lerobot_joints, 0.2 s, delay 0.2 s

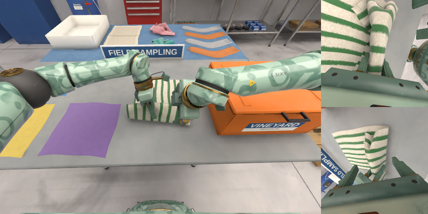R joints 103 34 -99 129 -146 85 164, 446 -56 111, 43 24 -87, -90 0 -44, 98. L joints 89 19 -92 80 -104 96 122, 471 27 37, -33 -25 -91, -94 -1 34, 30. Torso joints 292. Base. Head 0 52. Camera 161 0 471, 62 0 -78, 0 -100 0
{"right_j1.pos": 102.5, "right_j2.pos": 34.0, "right_j3.pos": -99.4, "right_j4.pos": 129.2, "right_j5.pos": -145.8, "right_j6.pos": 85.4, "right_j7.pos": 163.7, "right_grip.pos": 89, "left_j1.pos": 88.7, "left_j2.pos": 19.0, "left_j3.pos": -91.5, "left_j4.pos": 79.8, "left_j5.pos": -103.8, "left_j6.pos": 96.4, "left_j7.pos": 121.8, "left_grip.pos": 28, "t1.pos": 291.8, "forward.pos": 0.0, "left.pos": 0.0, "turn_left.pos": 0.0, "pan.pos": 0.0, "tilt.pos": 51.5}

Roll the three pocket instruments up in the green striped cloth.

{"right_j1.pos": 102.1, "right_j2.pos": 33.3, "right_j3.pos": -100.6, "right_j4.pos": 130.2, "right_j5.pos": -149.9, "right_j6.pos": 86.1, "right_j7.pos": 165.8, "right_grip.pos": 89, "left_j1.pos": 88.8, "left_j2.pos": 14.3, "left_j3.pos": -93.3, "left_j4.pos": 67.1, "left_j5.pos": -97.3, "left_j6.pos": 106.0, "left_j7.pos": 111.2, "left_grip.pos": 23, "t1.pos": 291.8, "forward.pos": 0.0, "left.pos": 0.0, "turn_left.pos": 0.0, "pan.pos": 0.0, "tilt.pos": 51.5}
